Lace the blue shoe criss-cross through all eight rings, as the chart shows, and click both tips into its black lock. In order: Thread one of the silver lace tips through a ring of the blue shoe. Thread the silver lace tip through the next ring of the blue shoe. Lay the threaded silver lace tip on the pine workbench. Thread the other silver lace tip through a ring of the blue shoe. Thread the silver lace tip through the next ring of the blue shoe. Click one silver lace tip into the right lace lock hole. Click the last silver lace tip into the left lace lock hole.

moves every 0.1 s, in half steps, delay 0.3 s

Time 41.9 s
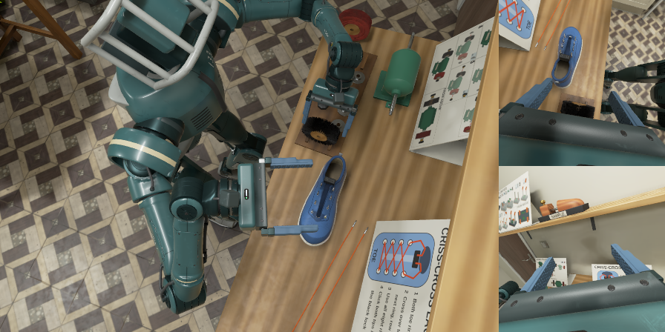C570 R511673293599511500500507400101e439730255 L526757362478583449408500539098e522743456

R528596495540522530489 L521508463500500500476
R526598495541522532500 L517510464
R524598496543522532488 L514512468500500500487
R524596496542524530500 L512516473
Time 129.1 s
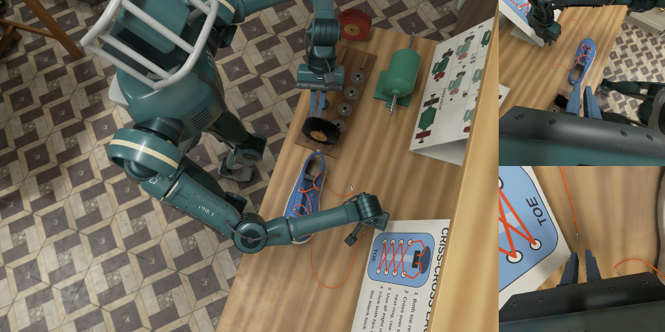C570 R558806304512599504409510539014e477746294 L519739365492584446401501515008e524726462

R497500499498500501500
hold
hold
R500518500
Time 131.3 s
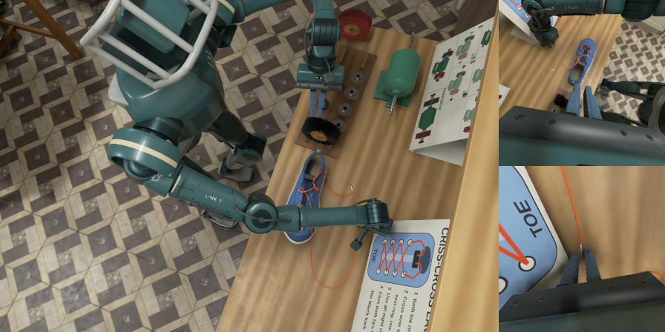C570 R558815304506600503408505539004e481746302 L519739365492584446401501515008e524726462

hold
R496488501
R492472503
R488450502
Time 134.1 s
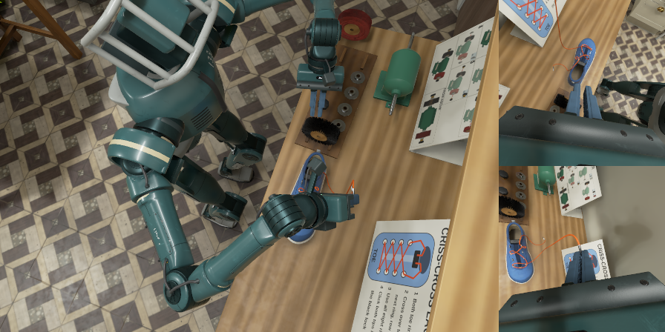C570 R533707301570565530570428493003e443718256 L519739365492584446401500515008e524726462

R473418503442432455500
R473420503445436458500
R477424502453446463500
R487436500471466478500
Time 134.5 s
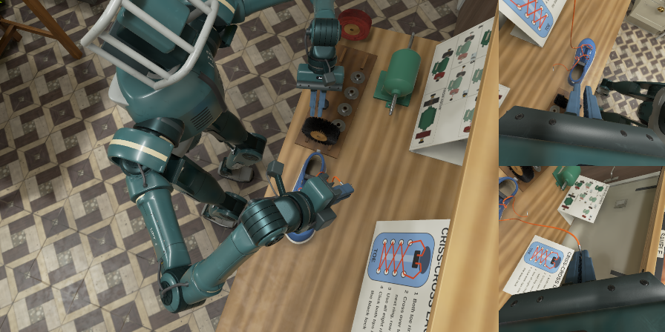C570 R527688301572556541530422554003e443713256 L519739365492584446401500515008e524726462

R497448497
R501454497499498498500
R503456497
R503464497
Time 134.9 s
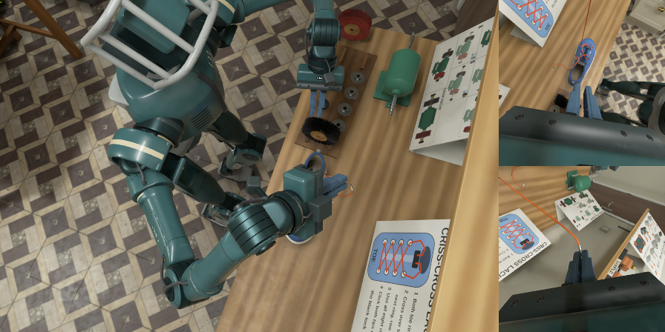C570 R524674301569554548500434575003e447706259 L519739365492584446401501515008e524726462

R502474499
R502486499
hold
hold
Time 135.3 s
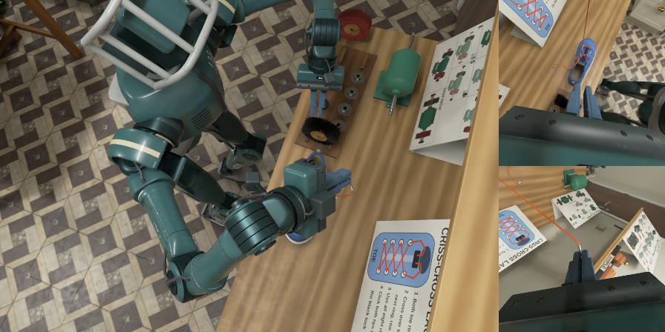C570 R524666300569554548500434575003e450701261 L519739365492584446401501515008e524726462

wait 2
R477506506501500502500
R451514513500500506500
R423522523502498512500
R404528529503496514500
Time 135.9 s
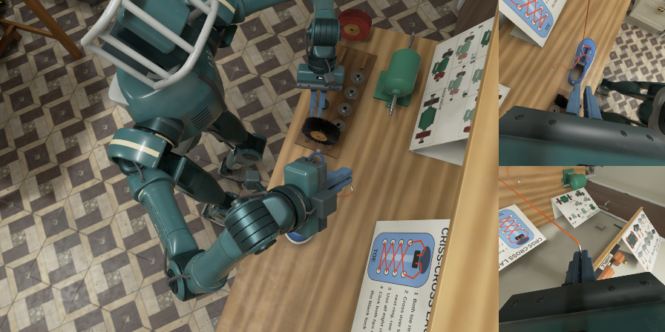C570 R524665300569554548500434575003e449701261 L519739365492584446401500515008e524726462

R399534531503496516500
R402540530504496518500
R416554525504496518500e443526477
R431570522504496518500e438528479 L499500498501498502500
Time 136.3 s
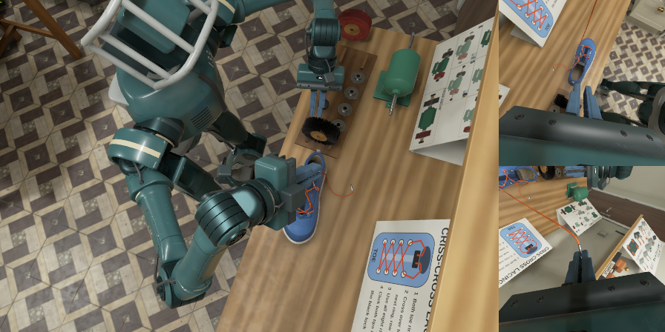C570 R507670305564558550504433574003e440705256 L519739365492584446401500515008e524726462

R447584518505494520500 L492502490501492508500
R458596514503494522500 L485504482503482514500
R472606510503496522500 L475508471506470523500
R480608509505496520500 L463510460507460533500
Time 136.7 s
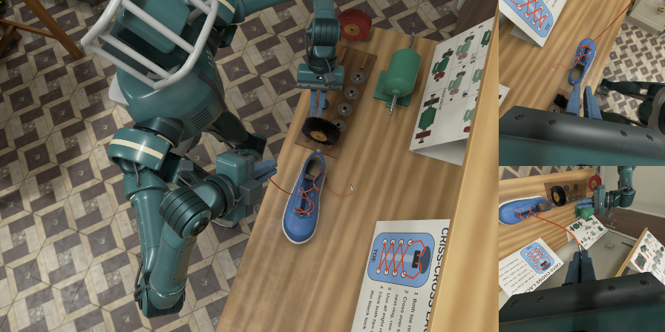C570 R489683311556564553511431572003e427712252 L519739365492584446401499513008e524726461

R490608508505496520500 L459510455507456538500
R498610505504496518500 L461510456507454538500
R508610504504496518500 L461510456509454537500
R512608504502498518500 L459510455509454537505
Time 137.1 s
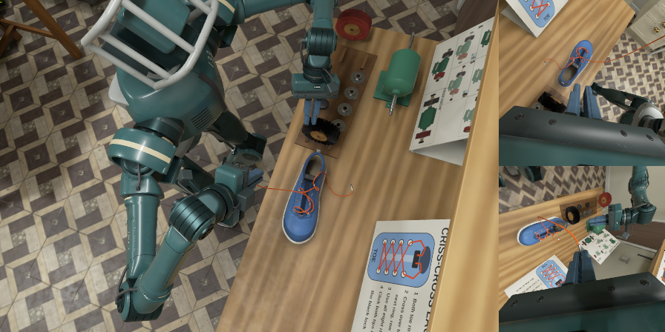C570 R483706313544570557519431570003e414720250 L512741358487584447403478489008e526726453

R517608505502498518500e492516501 L461510454507454538500
R520604508503498514500 L461510456507454540500
R526596514501498508500 L461510456507454540500
R533590520 L461512456507456538500
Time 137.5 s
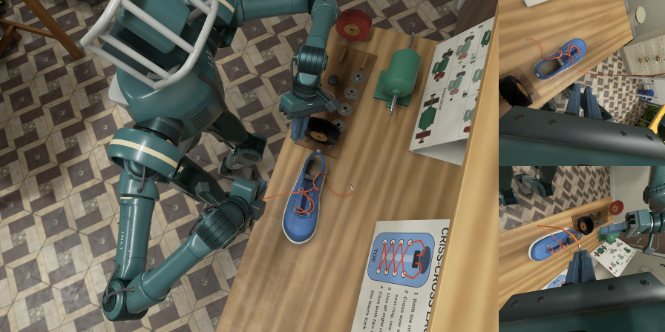C570 R485731314532574560527433569003e408724250 L504743348482583447423455456013e528726443

R534582524500502500500 L466518457507462532500
R529572524 L470524457504470524503
R519552517 L474536461503482514500
R510532509 L479542465
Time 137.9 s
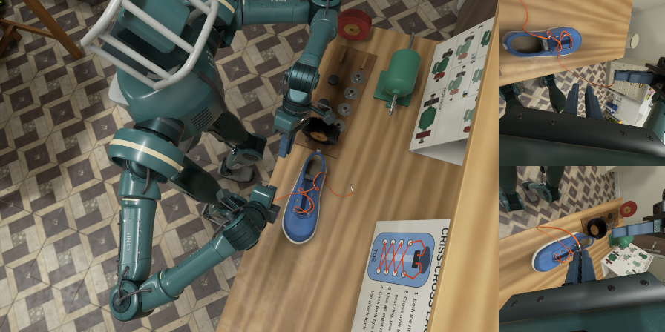C570 R491752318527575561530433568003e413731251 L495746338476580445457440432013e528729434

R504518505 L486538471500500500495
R501512504 L491528480
R501506502 L495514491
L499504498
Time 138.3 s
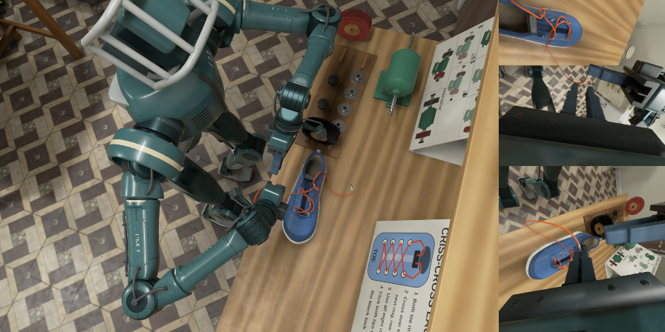C570 R495762322528574561530433568003e415735252 L490754330475579444470439427016e527733428

L500500500
hold
hold
hold
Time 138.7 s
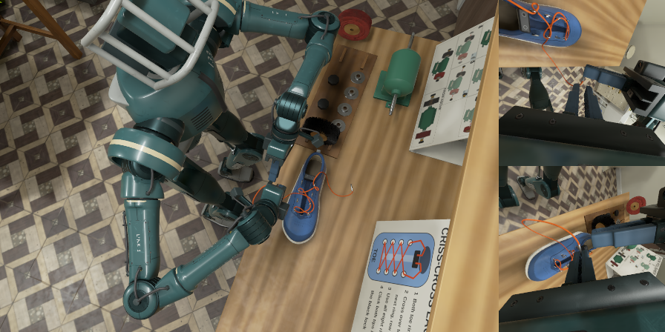C570 R495763322528574561530433568003e415735252 L489756328475579444470439427011e527734426

hold
R499480492499500498500 L502494506
R499458484498500494500 L506488513
R496434476499502490500 L510480522
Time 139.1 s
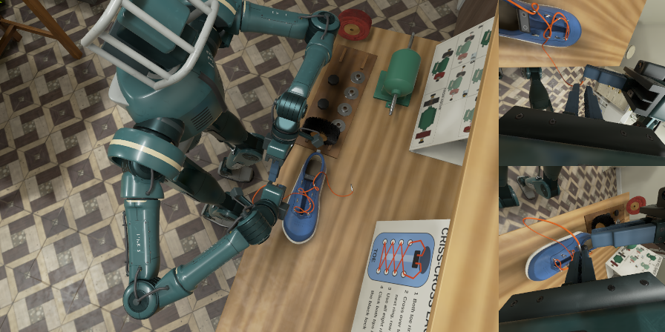C570 R495763322528574561530433568003e415735252 L489756328475579444470439427011e527734426

R496416470498502488500 L511476526
R497408467497502486500 L512476528
R500408468497502486500 L513478525501498502500
R505408473497502486500e501476497 L521484518504488511500
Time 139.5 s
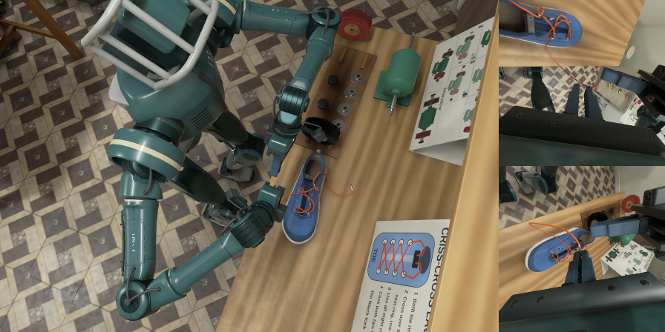C570 R494749317533573559527432569003e412730251 L491752332475579444470439427011e527732430

R512408475497502486500e514480497 L527492512505474521503
R522408478497502484500 L540504499511454537500
R528408482496504482500 L547514488515440550505
R534408482495504480500 L551520482517434554500
